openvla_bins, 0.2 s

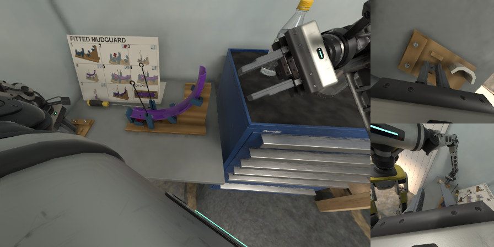R 121 -76 246, -93 36 6, -36 -93 -2, 40. L -491 31 580, 15 57 81, 24 77 -59, 18. Base. Head 31 53. Camera 1262, 0 -60 -80

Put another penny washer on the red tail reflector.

128 128 128 128 128 128 94 128 121 118 128 128 128 28 128 128 128 128 128
